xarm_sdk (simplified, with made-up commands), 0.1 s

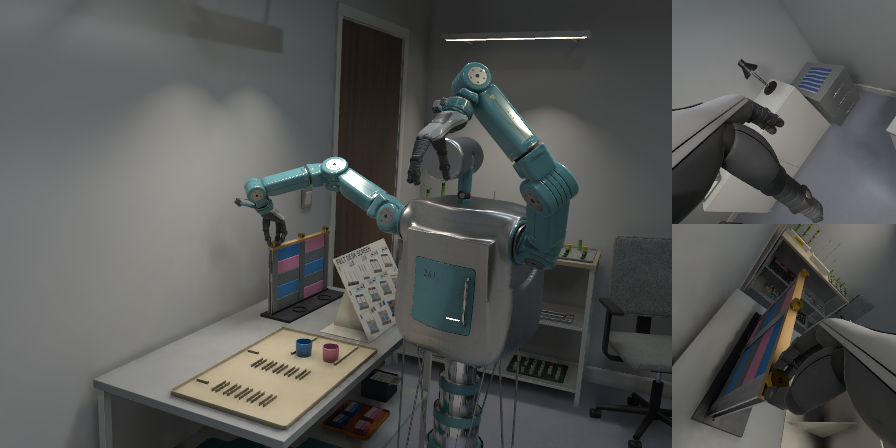R 155 -714 281, 0 1 -100, -100 -8 0, 20, tips 15 29 124, 21 63 125, 4 63 125. L 479 183 624, 0 0 -100, -100 0 0, 96, tips 15 12 123, 21 -106 124, 4 -106 125. Base. Camera 1499 912 750, -70 -69 -18, -70 71 4
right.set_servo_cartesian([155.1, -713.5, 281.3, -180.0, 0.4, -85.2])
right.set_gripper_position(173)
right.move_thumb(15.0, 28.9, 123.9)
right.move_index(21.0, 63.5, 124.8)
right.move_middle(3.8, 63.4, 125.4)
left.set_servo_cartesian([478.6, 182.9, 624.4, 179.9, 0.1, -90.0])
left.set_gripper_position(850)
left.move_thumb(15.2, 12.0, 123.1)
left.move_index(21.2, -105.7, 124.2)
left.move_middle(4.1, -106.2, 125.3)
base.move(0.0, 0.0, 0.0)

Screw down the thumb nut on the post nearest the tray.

right.set_servo_cartesian([153.6, -713.1, 282.3, -180.4, 0.2, -109.7])
right.set_gripper_position(38)
right.move_thumb(15.5, 43.1, 119.9)
right.move_index(20.5, 55.7, 122.3)
right.move_middle(4.4, 58.4, 122.6)
left.set_servo_cartesian([478.3, 183.7, 624.2, 179.8, 0.0, -90.0])
base.move(-0.1, 0.1, 0.0)
